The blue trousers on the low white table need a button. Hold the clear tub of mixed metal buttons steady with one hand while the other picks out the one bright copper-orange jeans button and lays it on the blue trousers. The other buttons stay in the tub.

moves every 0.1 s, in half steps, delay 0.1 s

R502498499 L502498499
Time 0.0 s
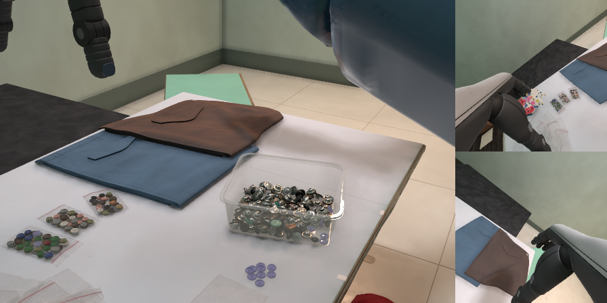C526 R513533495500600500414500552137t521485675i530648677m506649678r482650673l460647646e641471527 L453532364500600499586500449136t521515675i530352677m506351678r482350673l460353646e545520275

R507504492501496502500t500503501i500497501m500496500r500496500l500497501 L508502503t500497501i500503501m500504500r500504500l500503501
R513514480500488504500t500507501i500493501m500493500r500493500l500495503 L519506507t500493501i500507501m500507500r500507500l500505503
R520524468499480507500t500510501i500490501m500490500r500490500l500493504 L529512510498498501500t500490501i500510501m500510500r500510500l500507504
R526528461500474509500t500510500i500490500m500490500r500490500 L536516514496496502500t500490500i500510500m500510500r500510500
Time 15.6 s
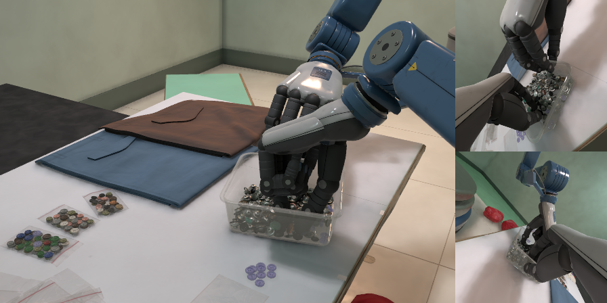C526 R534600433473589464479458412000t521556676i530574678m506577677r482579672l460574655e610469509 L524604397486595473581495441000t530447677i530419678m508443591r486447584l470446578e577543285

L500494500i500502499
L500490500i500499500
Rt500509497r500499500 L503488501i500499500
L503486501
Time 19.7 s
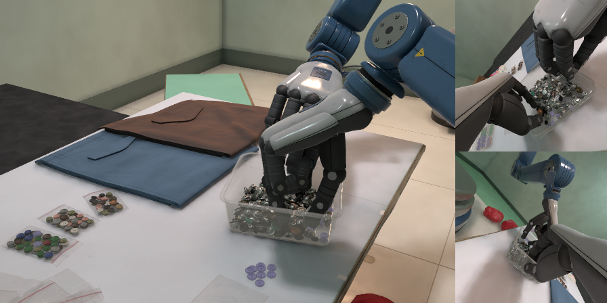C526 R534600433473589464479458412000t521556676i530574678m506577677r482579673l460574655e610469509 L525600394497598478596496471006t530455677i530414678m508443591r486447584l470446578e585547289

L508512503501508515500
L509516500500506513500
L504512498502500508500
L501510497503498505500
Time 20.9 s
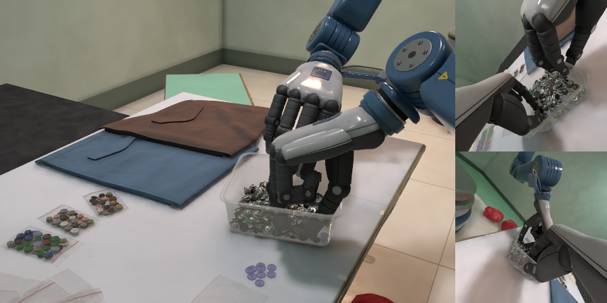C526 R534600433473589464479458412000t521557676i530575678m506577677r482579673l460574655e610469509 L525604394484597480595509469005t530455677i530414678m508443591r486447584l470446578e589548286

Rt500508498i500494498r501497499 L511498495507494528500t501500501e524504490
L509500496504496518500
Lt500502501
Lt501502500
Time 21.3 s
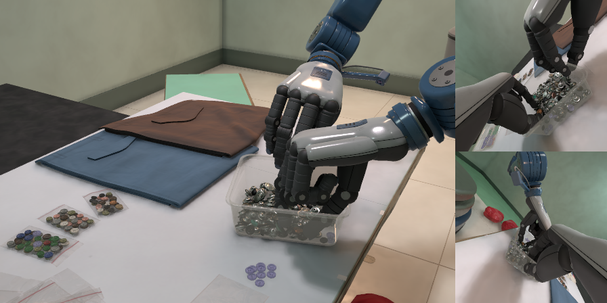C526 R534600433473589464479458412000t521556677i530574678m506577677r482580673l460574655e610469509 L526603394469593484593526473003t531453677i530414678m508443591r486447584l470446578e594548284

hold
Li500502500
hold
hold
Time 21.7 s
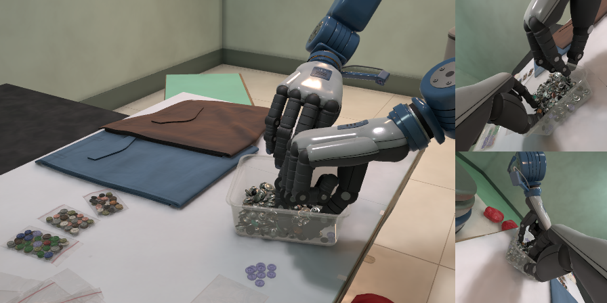C526 R534600433473589464479458412000t521556677i530574678m506577677r482580673l460574655e610469509 L526603394468593483593526473003t531452677i530414678m508443591r486447584l470446578e594548284

Lt501502500i500502500
hold
hold
Li500501500
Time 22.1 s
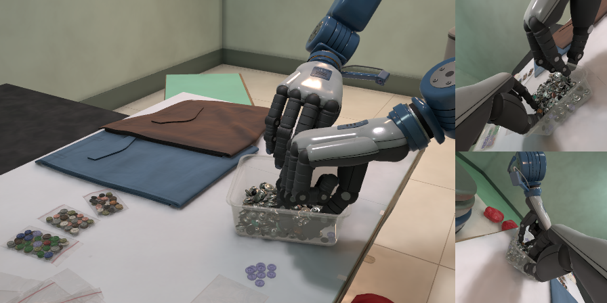C526 R534600433473589464479458412000t521556677i530574678m506577677r482580673l460574655e610469509 L526603394469593483593526473001t532452677i530417678m508443591r486447584l470446578e594548284

hold
Lt501502501
hold
hold
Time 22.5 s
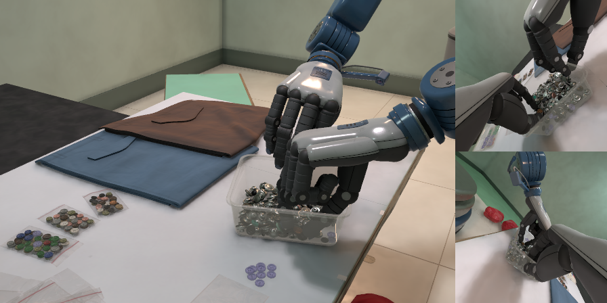C526 R534600433473589464479458412000t521556677i530574678m506577677r482580673l460574655e610469509 L526603394469593483593526473001t532452677i530417678m508443591r486447584l470446578e594548284

hold
L500498500499504494500
L498496501496508487500
L498494501496510482500
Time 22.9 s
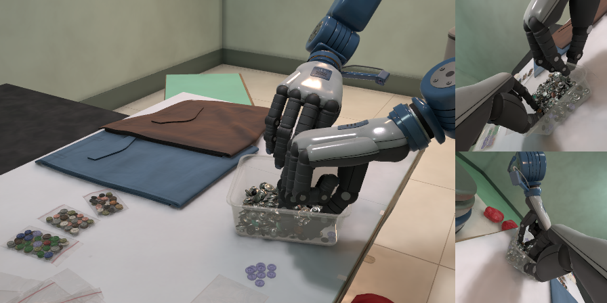C526 R534600433473589464479458412000t521556677i530574678m506577677r482580673l460574655e610469509 L526603394470594483593525472001t532453677i530417678m508443591r486447584l470446578e593548284

L497492499496508482500t499500500
Rt501509497i499495498m500498500r500496498 L496492500498510483500
L495494503498514483500
L494494501498514483500
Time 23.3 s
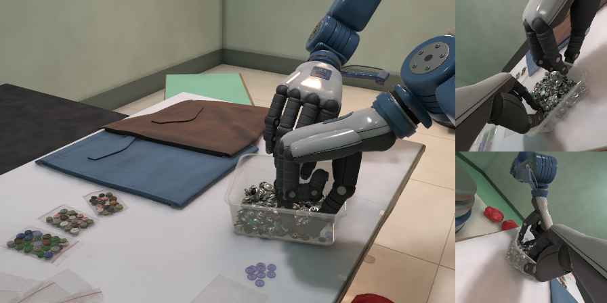C526 R534600433473589464479458412000t521556677i530574678m506577678r482580673l460574655e610469509 L526603394481597482593512465002t532454678i530417678m508443591r486447584l470446578e588547283

L494494501500514482500
L494494501500514482500
L496494500501514484500
L497496499501508488500
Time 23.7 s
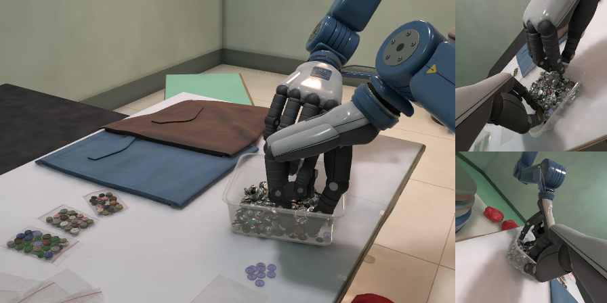C526 R534600433473589464479458412000t521556677i530574678m506577678r482579673l460574655e610469509 L525602394492598483589499455002t532454678i530418678m508443591r486447584l470446578e582544281

hold
L500498500500500500500
hold
Lt498502500i500498500
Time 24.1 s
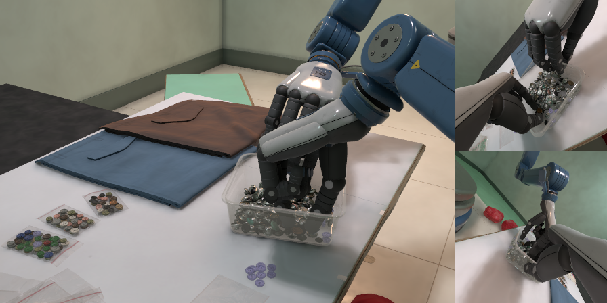C526 R534600433473589464479458412000t521556676i530574678m506577678r482579673l460574655e610469509 L525602394496598483587495452002t532453678i530418678m508443591r486447584l470446578e580543280

Lt498501500
Lt499501499
Lt500501499i500498500
hold
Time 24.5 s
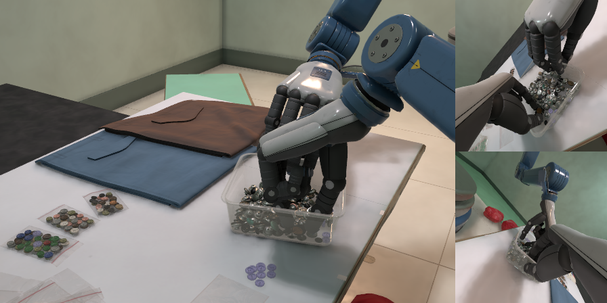C526 R534600433473589464479458412000t521556676i530574678m506577678r482579673l460574655e610469509 L525602394496598483587495452003t531454677i530416678m508443591r486447584l470446578e580543280

Lt500502500
Lt500501501
Lt501499501
hold
Lt500499500
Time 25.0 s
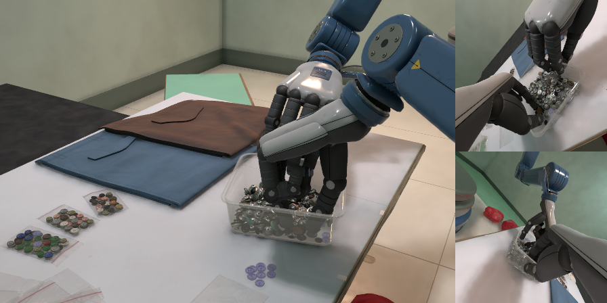C526 R534600433473589464479458412000t521556676i530574678m506577678r482579673l460574655e610469509 L525602394496598483587495452005t532454677i530414678m508443591r486447584l470446578e580543280

Lt499500500
Lt498501500
hold
L502498499501500502500
L502502499502500508500t500502500
L504508498503500516500
L505510497503500516500
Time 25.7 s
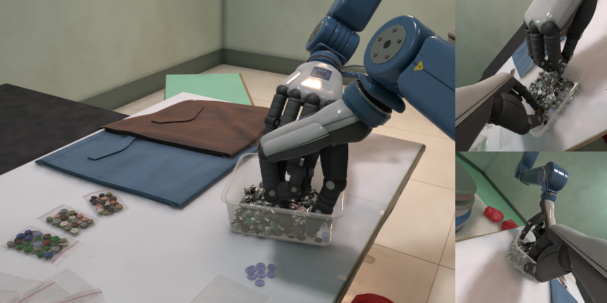C526 R534600433473589464479458412000t521556676i530574678m506577678r482579673l460574655e610469509 L525602394494598484588497452005t531454677i530414678m508443591r486447584l470446578e581543280

L505510497503500512500
L502506499
Rm500498499r500498499
hold
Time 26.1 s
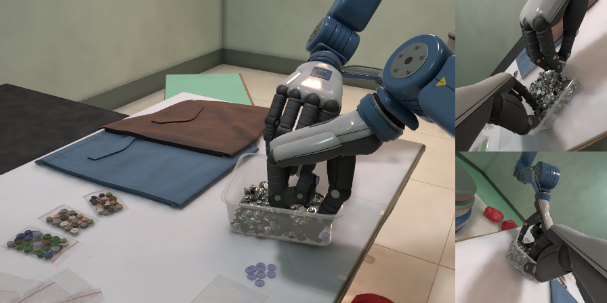C526 R534600433473589464479458412000t521556676i530574678m506577678r482579673l460574655e610469509 L525604394486598486587506452005t532455677i530414678m508443591r486447584l470446578e584544278

Lt499500500
hold
L499500498499496498500
L496502497499494494500
